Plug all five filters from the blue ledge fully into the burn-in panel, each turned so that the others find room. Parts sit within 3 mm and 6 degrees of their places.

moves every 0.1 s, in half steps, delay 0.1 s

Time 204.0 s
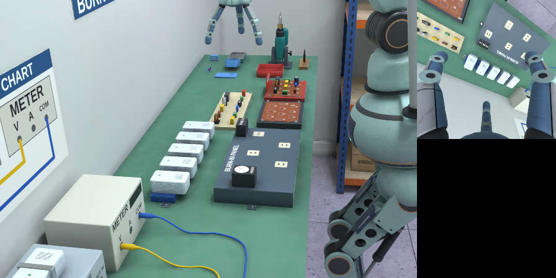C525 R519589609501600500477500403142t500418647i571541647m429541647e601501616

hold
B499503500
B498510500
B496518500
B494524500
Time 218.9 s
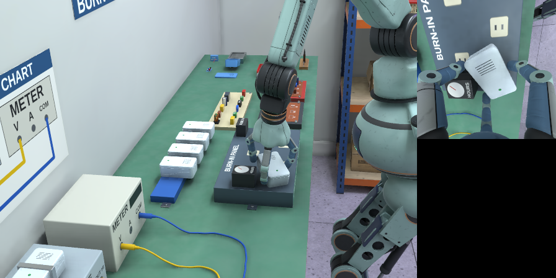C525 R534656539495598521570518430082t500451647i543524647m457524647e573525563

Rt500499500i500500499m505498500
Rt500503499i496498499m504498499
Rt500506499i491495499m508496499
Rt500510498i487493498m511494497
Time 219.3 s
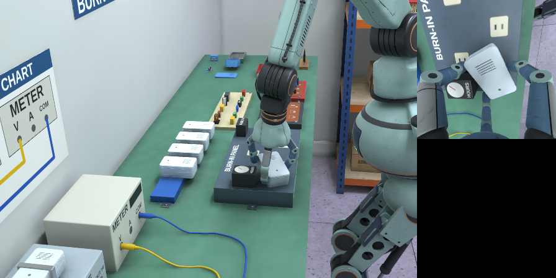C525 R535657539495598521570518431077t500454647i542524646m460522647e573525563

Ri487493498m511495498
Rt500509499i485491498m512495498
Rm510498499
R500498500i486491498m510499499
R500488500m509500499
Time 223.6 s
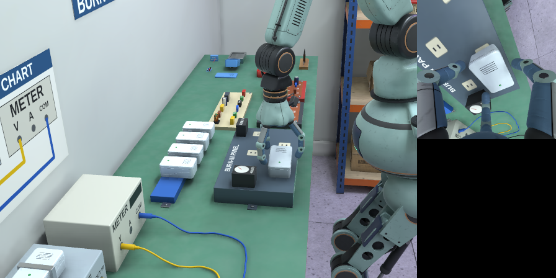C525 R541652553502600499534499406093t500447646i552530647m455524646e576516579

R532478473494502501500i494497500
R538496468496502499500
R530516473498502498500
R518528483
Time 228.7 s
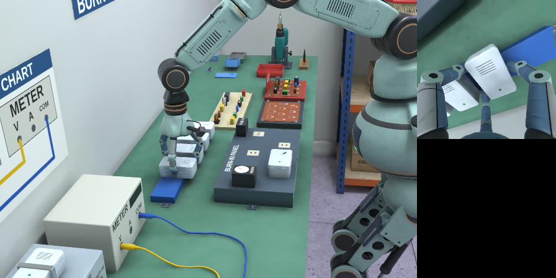C525 R476665567500600500405500468073t500457646i541524647m463520646e545552584

Rt500509499m510498499
R500498500i486491498m510499499
R500486500
R502470500m510500499
R512442498500508500500
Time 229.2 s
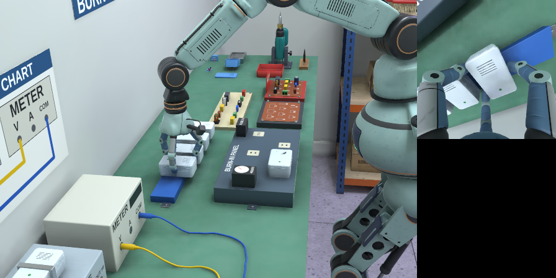C525 R476663567500600500405500468071t500459646i541524647m464519646e545551584

R523424495500522500500
R545432491500540500500
R567452486500558500500t500506499i486489497m510500498
R580474482500570500500
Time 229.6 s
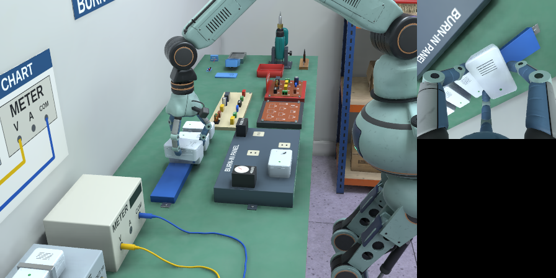C525 R481650566500600500401500485071t500459646i542524647m465519646e552539585

R588492481500578498500
R590500483500580498500t500507499i484492498m509495498
R590500481498580498500
R592500480498582500500
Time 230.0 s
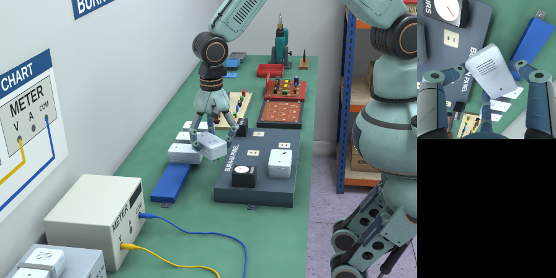C525 R503647562499600501412499547070t500459646i542524647m465519646e562527584

R590500483500580500500
R581504484500574498500i486491497m509499498
R571510486500564498500
R549518489500544498500
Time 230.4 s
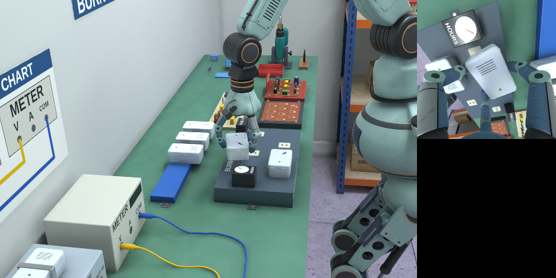C525 R521648558499600501452499587069t500459646i541524647m465517646e571519583

R527522494500526500500i486490497m510500498
R512518496500512500500
R504512499
R500506500
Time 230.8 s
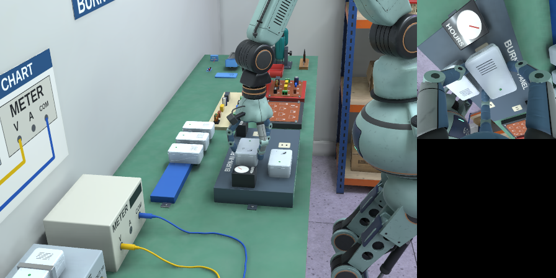C525 R527652556499600501468499595069t500459646i542524647m466517646e572518581

Rm509501499
hold
hold
hold
R500502500498500502500
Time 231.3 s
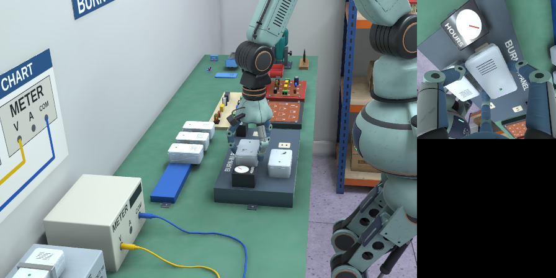C525 R527652556500600501467499595069t500460646i542524647m466518646e572519581

R500506498
R502510498
R500512498
R500510500
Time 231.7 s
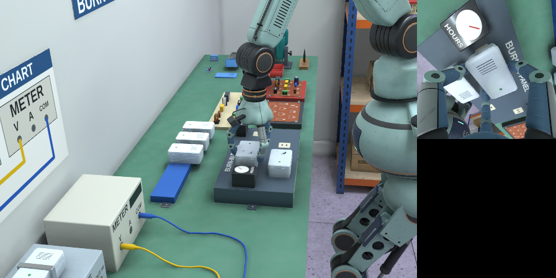C525 R527654556499600501467499595069t500460646i543524647m466518646e571519580

R500510502
R500510502
R500510500
hold
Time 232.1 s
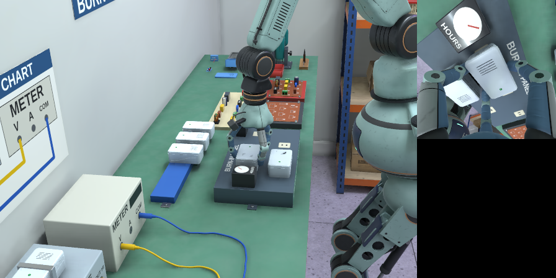C525 R527656556499600500467499595069t500460646i543524647m466518646e570521580

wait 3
Rm510501498
hold
hold
Rt500502499i492495499m505500499
R500500500t500499500i499500500m500499500
Rt500497500i502501500m498501500
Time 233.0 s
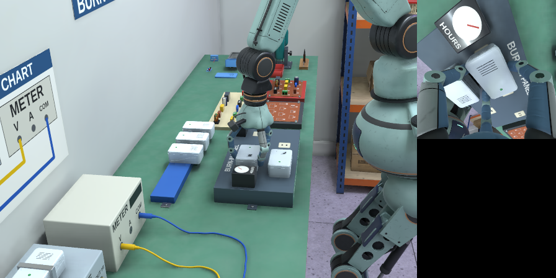C525 R527656556498600500467499595069t500461646i543524646m466519646e569521580

R498496498t500496500i503502500m496502500
R498488498t500487500i508505500m488508500
R500478500502500500500t500487500i509505500m488508500
R498468502504500501500t500491500i504502500m492506500
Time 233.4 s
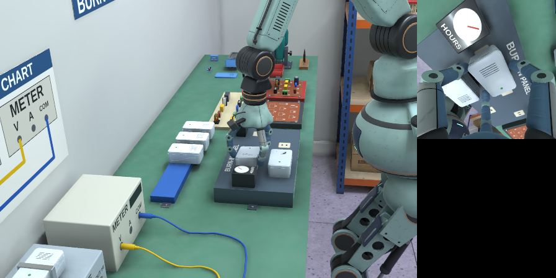C525 R527655556499600500467499595079t500455646i546527647m461520646e570520580

R495462505504500501500i498499500m497503500
R484476514504500499500i495497500
R471492524504502499500
R466502531
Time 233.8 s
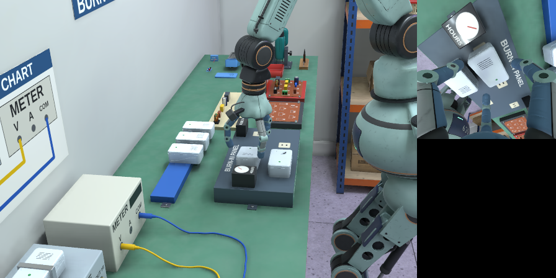C525 R525649558498600503467496594093t500446646i549528647m454526646e573517582

R468508529
R481520519
R491528507t500500501
R497530505
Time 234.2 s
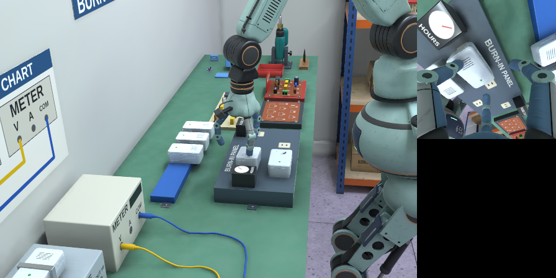C525 R519650563498600504468496595092t500445646i547527647m454527646e570520584

R500530502t500503501
R500532502t500505501
R500526502t500507501
Rt500508501
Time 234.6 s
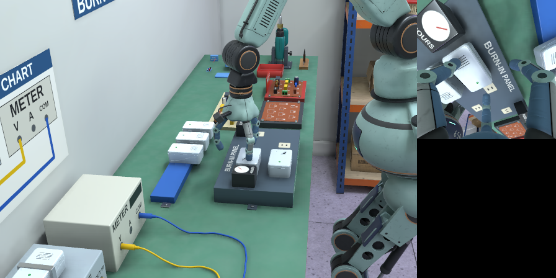C525 R518654563499600501468499595095t500441646i547527647m454527646e567522584

Rt500509502
Rt500510502
R501522504512502502500t500511502
R501522504t500512502
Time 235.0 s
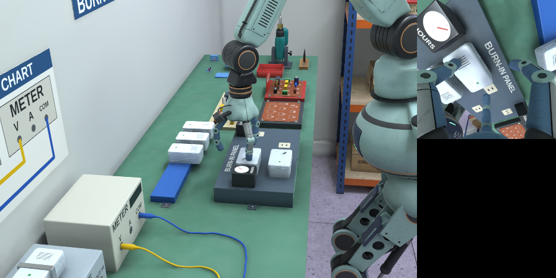C525 R518654563499600499468500595095t500442646i547527647m454527646e567522584

R501522504512500502500
Rt500513501
Rt500514501
R501520504
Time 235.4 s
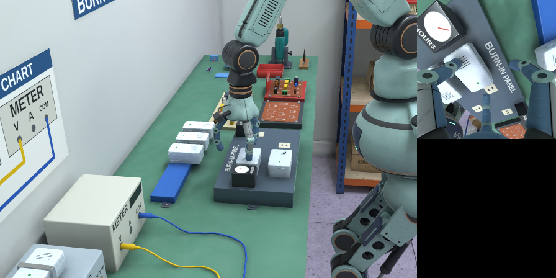C525 R519654563499600499468501595094t500442647i547527647m454527646e567522584

R501510504t500515501
R497496507512498502500
R488478514510486503500t500514500
R475464520508470501500t500505499
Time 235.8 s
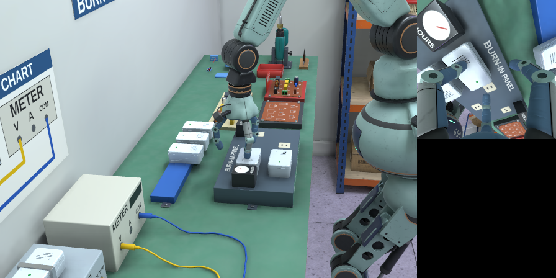C525 R518652564499600502466498594086t500455648i547527647m454527646e568521584

R460470528506448499500t500493499
R443488537502432498500t500489499
R433498540500422498500
R429502543500418498500t500495500
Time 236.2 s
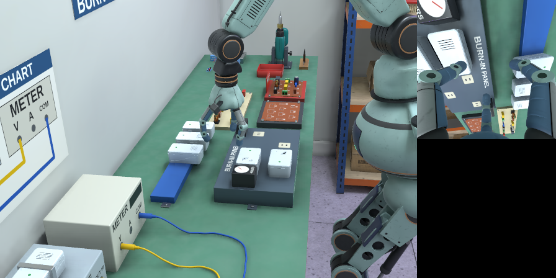C525 R510647570499600503436497577088t500451647i547527647m454527646e567521587

R430502545500418498500
R432504544500418498500
R430512547500416500500
R433524542500420500500
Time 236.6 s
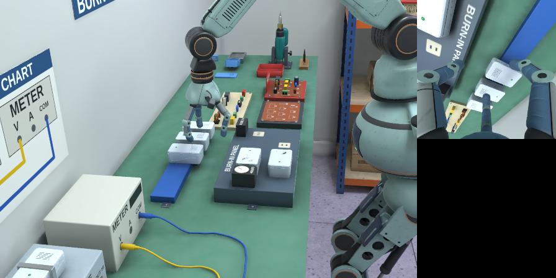C525 R492648581500600501401500517092t500446647i547527647m454527646e559528592

R444534534500432500500
R457538526498450500500
R476530516498470500500
R491518507500486502500
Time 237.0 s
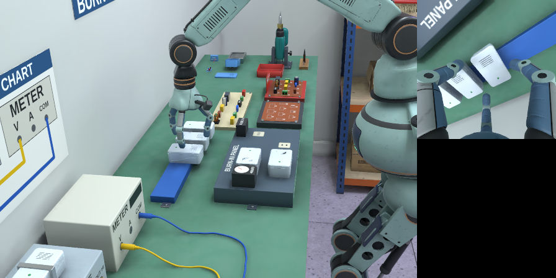C525 R482654587500600500403500474092t500446647i547527647m454527646e551539595

hold
R500502500
hold
hold
hold
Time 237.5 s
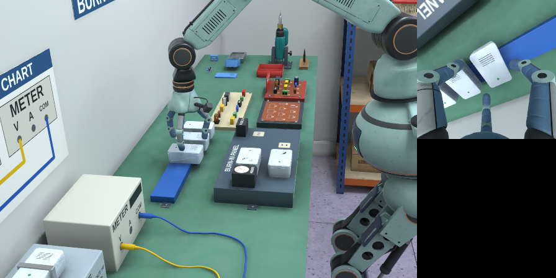C525 R481657588500600500405500468092t500446647i547527647m454527646e550541596

R500512498
R497524496t500505500i496498500m505497500
R497530496
R500532498t500505500i496498500
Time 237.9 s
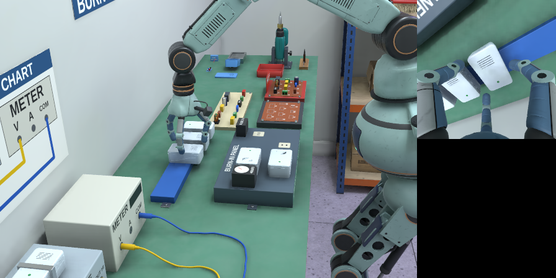C525 R480660588500600500405500468088t500449647i545526647m455525646e549543595

R500526500t500505500i496497500m504498500
R500518502t500505500i496497500m505498500
Rt500505500i496497500m504498500
R500502500t500499500i500501500m501500500
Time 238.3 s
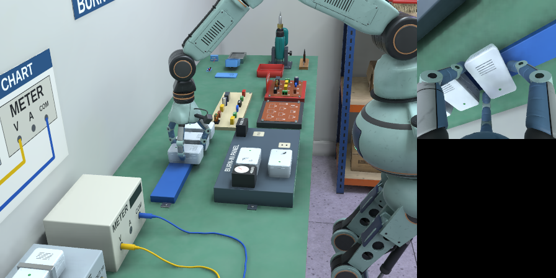C525 R480665588500600500405500468078t500454647i542524647m460523646e547546595

Rt500503500i495497500m504498500
Rt500506499i490494499m508496499
Rt500510498i486492498m512494498
hold
Rt500510498i485491497m511496498
Rm510498499
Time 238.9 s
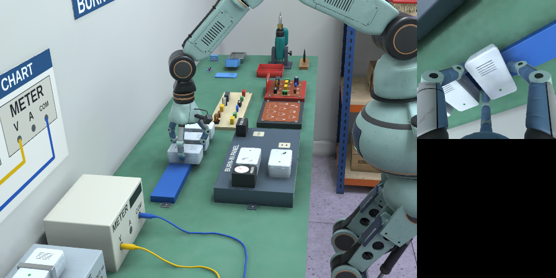C525 R480665588500600500405500468072t500457646i541524647m464519646e547546595

R500498500t500508499i487491498m510499499
R500486500
R502468500
R514440498500490500500i486490497m510500498
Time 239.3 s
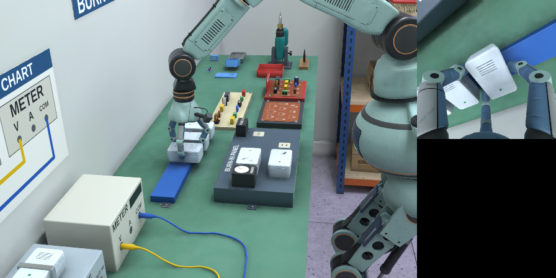C525 R480664588500600500405500468070t500459646i542524647m465519646e547545595

R532422497500478500500
R562424495500460498500
R588442493500442498500i485492498m509496498
R604470493500430500500
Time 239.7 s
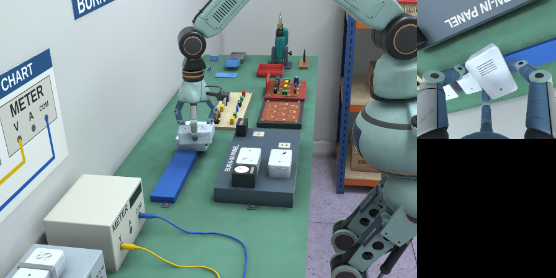C525 R490648587500600499415499448070t500459646i543524647m466519646e556532595

R616490493500422500500
R622498492500418498500
R622500490500418498500
R618500491500420500500
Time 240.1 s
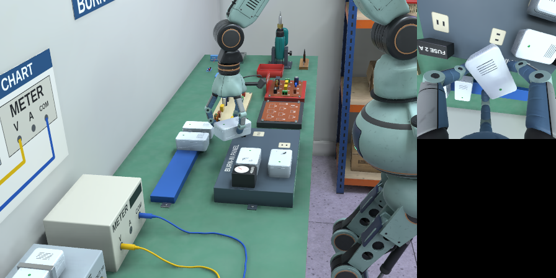C525 R515645585499600499459499409069t500460646i542525647m465517646e570518596

R616502491500422500500
R608510492500426500500i486490498m510499499
R594518494500436500500
R566526494502454498500
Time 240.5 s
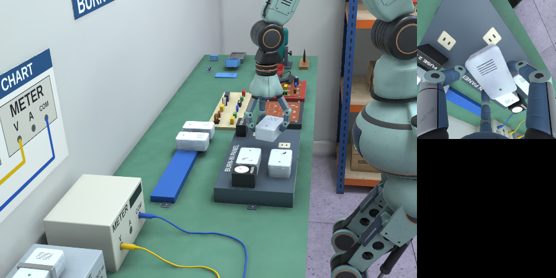C525 R540647583499600498514498401069t500460646i542524647m466517646e582509596

R538530496502474498500m509500498
R516524500500488498500
R504514499
R500506500
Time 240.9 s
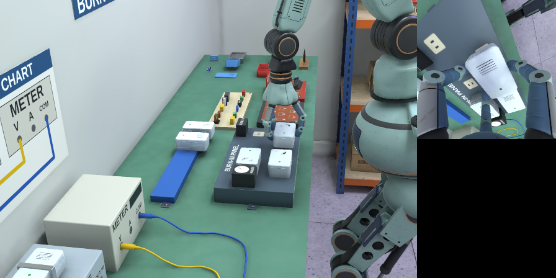C525 R547652583500600498532498405069t500460646i543524647m466517646e582510595

hold
hold
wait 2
R498502498500500498500
R496506499499500496500
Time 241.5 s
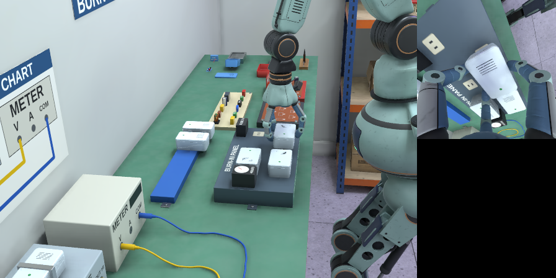C525 R547653582501600498532498405069t500460646i543524647m466517646e581510594

R496510499m509501498
R498510500
R500510500
R500510500i484492497m507497498
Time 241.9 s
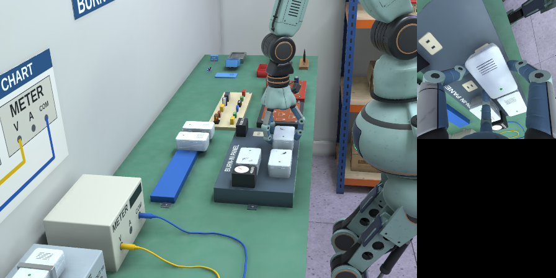C525 R546654582502600498532497405069t500460646i543524647m467518646e578512594

R500510500
R500510500
hold
Ri486490498m510499498
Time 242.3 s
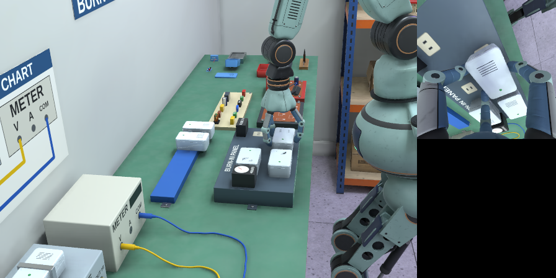C525 R547657582502600498532498405068t500461646i541525646m466516646e577513594

hold
hold
Ri487490498m510500498
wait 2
Rt500502500i493495500m505500500
R500500502t500499500i499500500m500499500
R500498502t500498500i501501500m498501500
R500496500t500496500i503502500m496502500
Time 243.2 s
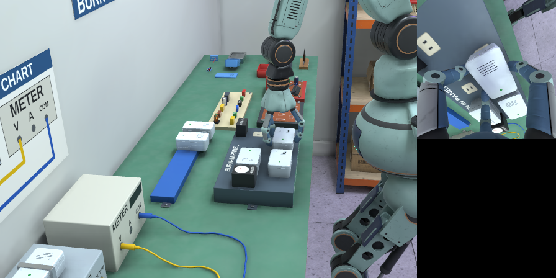C525 R546656582502600498532498405069t500461646i543526647m465516646e577513594

R500486500498500500500t500487500i508504500m488508500
R502472500t500484501i510505500m488509501
R511466492498500500500t500489501i505502500m492508501
R522466483496502501500t500496500i499499499
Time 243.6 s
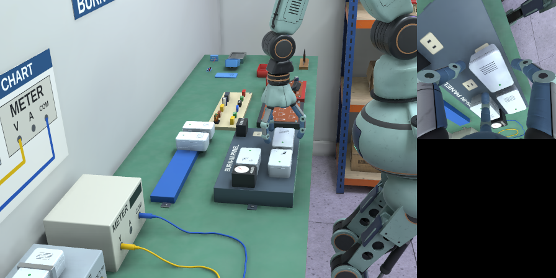C525 R547652582502600497532497405093t500447646i551530647m455524646e580511595

R534480473t500501500i495497500
R542498468498500500500
R530516473
R516526484
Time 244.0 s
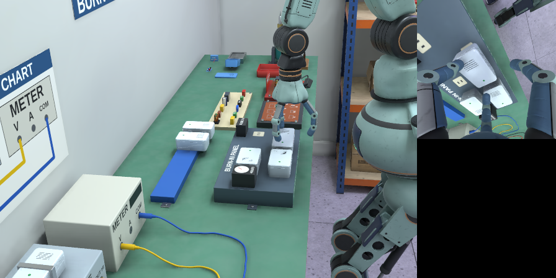C525 R554649576501600495531495405092t500446647i547528647m454526647e586507594

R509532493
R504532497
R502532498t500505501
R504526497t500507501
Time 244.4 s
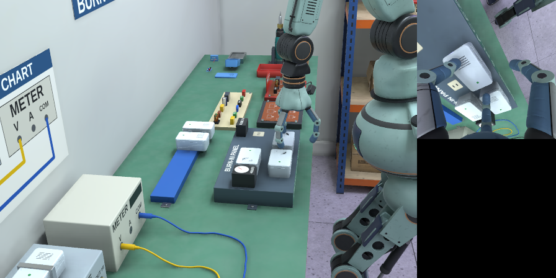C525 R555653575500600498532498405094t500442646i547527647m454526647e583509591

Rt500507502
R501524496
Rt500510502
Rt500512502
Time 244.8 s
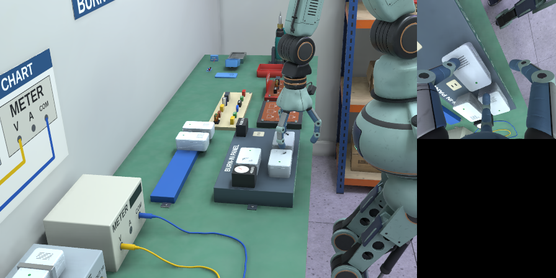C525 R556653575500600499534499406096t500440645i547527647m454526647e583509590

Rt500514502
Rt500516502
R498522500t500517502
R498512500t500519502
R494498503492508497500t500520502
R481482509493516495500t500518501
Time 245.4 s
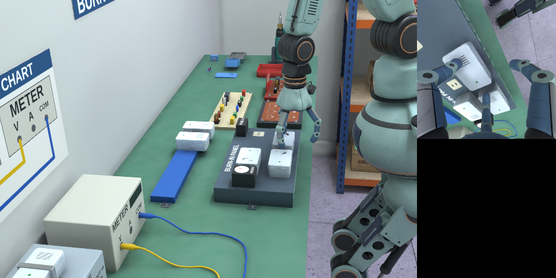C525 R555653575500600498533499406091t500447647i547527647m454526647e583509590

R464468515493528495500t500507500
R438472529495542497500t500492499
R413486541500556498500t500488499
R396498548502564498500t500489499
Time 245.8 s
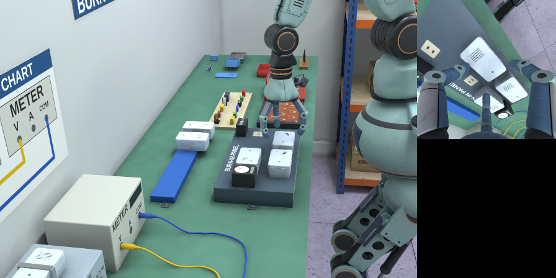C525 R547648579501600496513496401084t500458648i547527647m454526647e585508594

R390500550502568498500
R388500553502572500500
R388500553504572499500
R390502552504570499500
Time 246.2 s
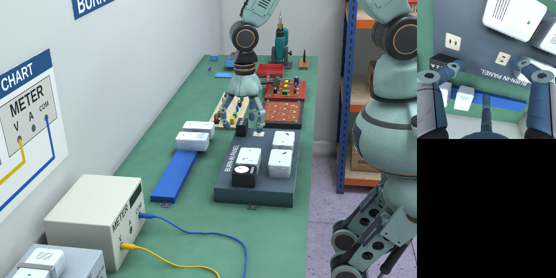C525 R521647591501600497456498410091t500447647i547527647m454526647e574514598

R390506552504568501500
R392516552502568502500
R396526550502566502500
R415534541502554502500
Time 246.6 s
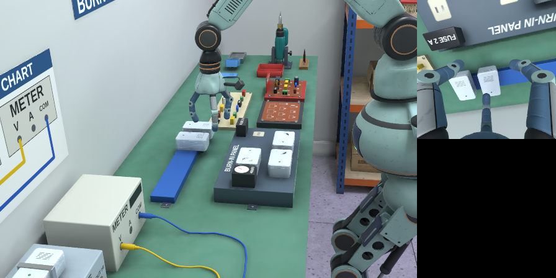C525 R497650603501600498417500445091t500447647i547527647m454526647e562526603

R438536529502540502500
R464528515503524504500
R485516506503510504500
R496508501500502502500
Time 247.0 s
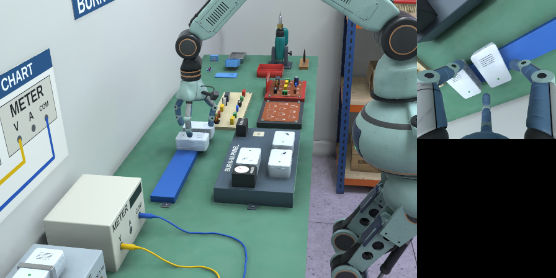C525 R485656609500600500405500468091t500447647i547527647m454526647e552537606

hold
R500500500
hold
hold
R500512498
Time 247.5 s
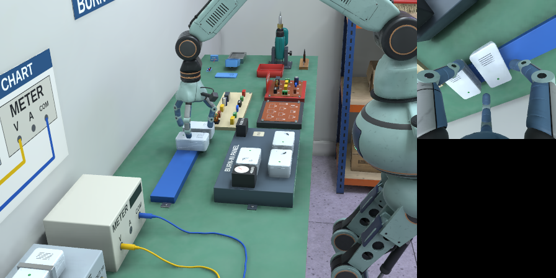C525 R485657609500600500405500468091t500447647i547527647m454526647e552538606

R497522496t500505500i496497500m504498500
R498528498
R500532500t500505500m504498500
R500526500t500505500i496498500m504498500
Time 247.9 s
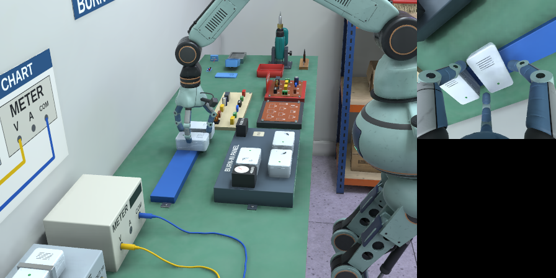C525 R484662608500600500405500468084t500451647i544525647m457525647e550541606

R500518500t500505500i496498500m504498500
Rt500505500i496498500m504498500
Rt500501500i499500500m501500500
Rt500503499i495497499m505497499
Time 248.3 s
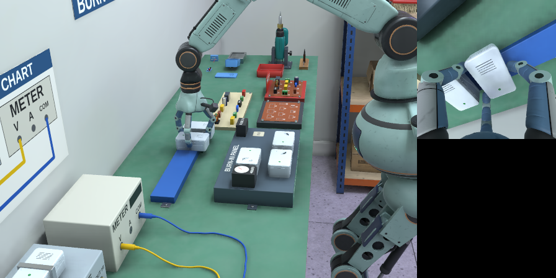C525 R484665608500600500405500468077t500455647i542524647m459523647e549543606

Rt500506498i490494498m510495498
Rt500509499i487492498m513493498
Ri487493498m512495498
Rt500506499i486493498m511497498
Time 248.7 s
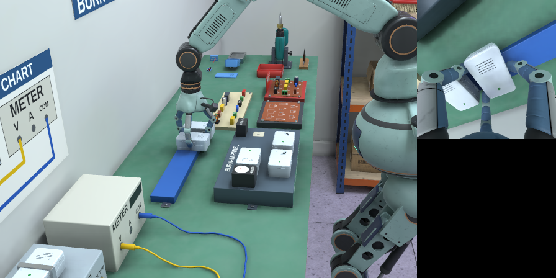C525 R484665608500600500405500468072t500459646i542523646m462520646e549543606

Ri487494499m510500499
R500498500i487494498
R500486500m510501499
R502470500
